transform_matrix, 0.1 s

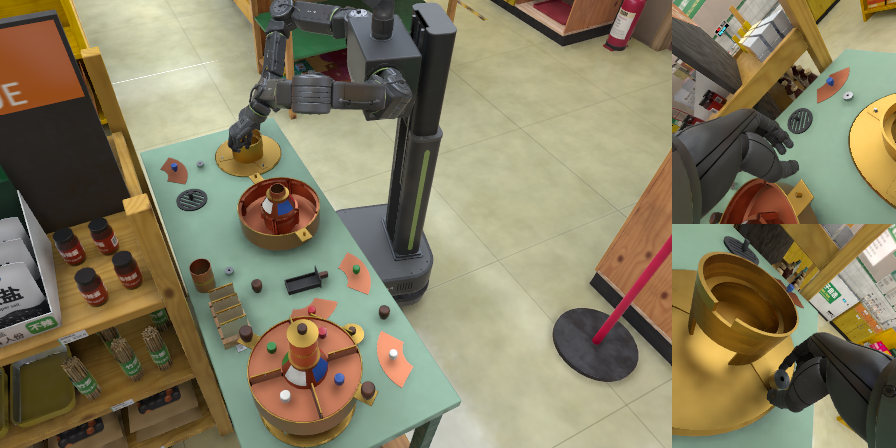R 481 -139 31, 1 -1 -100, 98 18 1, 17, tips 12 19 104, 14 58 105, 5 38 58, -8 34 52, -18 35 47. L 507 120 174, 0 0 -100, -98 -20 0, 16, tips 13 -25 105, 20 -54 105, 5 -53 105, -9 -34 56, -18 -33 50. Base. Camera 453 1388 1170, -13 -66 -74, -98 18 1
right matrix: -0.175 0.984 0.013 0.481 0.984 0.175 -0.008 -0.139 -0.010 0.011 -1.000 0.031; gripper: 0.017; thumb: 0.012 0.019 0.104; index: 0.014 0.058 0.105; middle: 0.005 0.038 0.058; ring: -0.008 0.034 0.052; little: -0.018 0.035 0.047
left matrix: 0.201 -0.980 0.000 0.507 -0.980 -0.201 0.003 0.120 -0.003 -0.001 -1.000 0.174; gripper: 0.016; thumb: 0.013 -0.025 0.105; index: 0.020 -0.054 0.105; middle: 0.005 -0.053 0.105; ring: -0.009 -0.034 0.056; little: -0.018 -0.033 0.050
base: 0.000 0.000 0.000

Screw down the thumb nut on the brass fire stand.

right matrix: -0.175 0.984 0.013 0.481 0.985 0.175 -0.008 -0.139 -0.010 0.011 -1.000 0.031; gripper: 0.010; thumb: -0.002 0.024 0.104; index: 0.026 0.053 0.106; little: -0.018 0.035 0.046
left matrix: 0.201 -0.980 0.000 0.506 -0.980 -0.201 0.004 0.120 -0.003 -0.001 -1.000 0.174; thumb: 0.012 -0.025 0.105; middle: 0.005 -0.054 0.105; ring: -0.009 -0.033 0.055; little: -0.018 -0.033 0.049
